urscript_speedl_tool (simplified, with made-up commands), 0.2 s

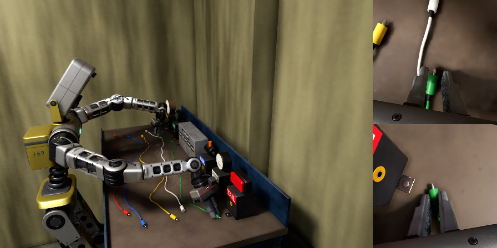R 82 684 897, 38 87 -32, -64 0 -77, 12. L -228 671 1791, -25 91 34, 80 0 60, 20. Base. Camera 699, -1 33 94, 100 4 0

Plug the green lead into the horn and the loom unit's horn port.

right: speedl(in_tool([0.000, 0.000, 0.000, 0.00, 0.00, 0.00]), a=5)
right: rq_move(255)
left: speedl(in_tool([0.000, -0.001, 0.059, 0.02, 0.01, -0.03]), a=5)
left: rq_move(208)
set_base([0.000, 0.000, 0.00])
